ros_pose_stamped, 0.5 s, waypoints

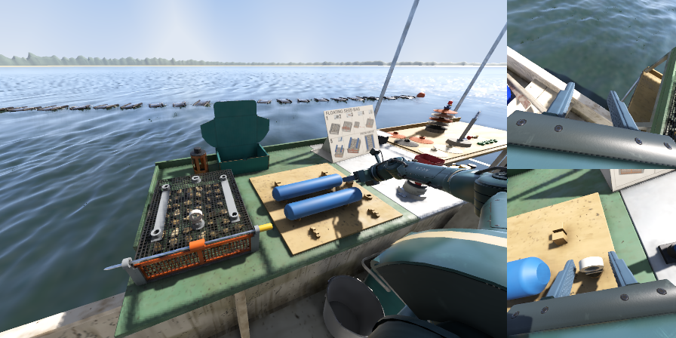R 469 -730 45, 73 -10 -68, -15 -99 -1, 56. L 513 404 197, 72 18 -67, 24 -97 0, 56. Base. Head -27 32. Camera 109 -41 486, 76 -39 -52, -46 -89 0
right_pose: {position: {x: 0.4690, y: -0.7302, z: 0.0450}, orientation: {x: 0.914, y: -0.069, z: 0.400, w: 0.025}}
right_gripper: {position: 0.0556}
left_pose: {position: {x: 0.5132, y: 0.4038, z: 0.1968}, orientation: {x: -0.907, y: -0.111, z: -0.402, w: 0.050}}
left_gripper: {position: 0.0557}
base: {forward: 0.0000, left: 0.0000, turn_left: 0.000}
head: {pan: -0.478, tilt: 0.551}

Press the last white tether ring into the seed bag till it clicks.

right_pose: {position: {x: 0.4688, y: -0.7301, z: 0.0452}, orientation: {x: 0.914, y: -0.069, z: 0.399, w: 0.025}}
right_gripper: {position: 0.0139}
left_pose: {position: {x: 0.5134, y: 0.4036, z: 0.1966}, orientation: {x: -0.907, y: -0.111, z: -0.402, w: 0.050}}
base: {forward: -0.0002, left: -0.0002, turn_left: 0.000}
head: {pan: -0.477, tilt: 0.551}
